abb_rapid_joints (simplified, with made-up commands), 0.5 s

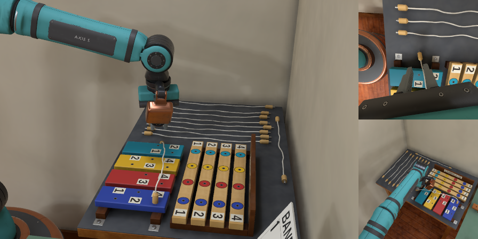R joints 31 -1 107 6 75 80, 564 -280 86, 4 10 -99, 92 -39 0, 27. Base. Camera 45 -1278 642, 46 78 -43, 86 -51 0
MoveAbsJ [31.4,-0.9,106.6,6.3,75.1,80.0], v10, fine, tool0;
g_MoveTo 26.6;
Set_base [0.0,0.0,0.0];

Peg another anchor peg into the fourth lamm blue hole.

MoveAbsJ [31.4,0.3,109.0,9.3,71.6,80.6], v80, fine, tool0;
Set_base [0.1,0.0,0.0];
